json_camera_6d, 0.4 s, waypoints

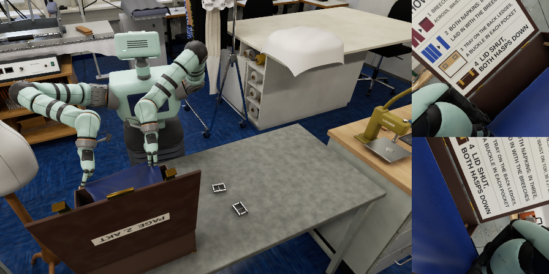R -411 152 901, -34 84 42, 39 53 -75, 0, tips 5 45 101, 16 24 96, 2 48 109. L -200 98 962, -7 84 53, -37 -52 77, 0, tips 10 -39 103, 18 -40 105, 3 -41 107. Base. Camera 935, -2 -80 -61
{"right": {"position": [-0.411, 0.152, 0.901], "rotation": [0.858, 0.090, 0.506, 0.390, 0.529, -0.754], "gripper": 0.000, "thumb": [0.005, 0.045, 0.101], "index": [0.016, 0.024, 0.096], "middle": [0.002, 0.048, 0.109]}, "left": {"position": [-0.200, 0.098, 0.962], "rotation": [-0.925, 0.149, -0.350, -0.374, -0.516, 0.771], "gripper": 0.000, "thumb": [0.010, -0.039, 0.103], "index": [0.018, -0.040, 0.105], "middle": [0.003, -0.041, 0.107]}, "base": [0.000, 0.000, 0.000]}

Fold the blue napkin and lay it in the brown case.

{"right": {"position": [-0.401, 0.181, 0.889], "rotation": [0.869, 0.068, 0.491, 0.408, 0.465, -0.786], "gripper": 0.000, "thumb": [0.017, 0.073, 0.083], "index": [0.015, 0.017, 0.092], "middle": [0.005, 0.025, 0.096]}, "left": {"position": [-0.189, 0.126, 0.951], "rotation": [-0.927, 0.158, -0.340, -0.374, -0.459, 0.806], "gripper": 0.000, "thumb": [0.019, -0.072, 0.082], "index": [0.014, -0.016, 0.090], "middle": [0.005, -0.026, 0.097]}, "base": [0.000, 0.000, 0.000]}
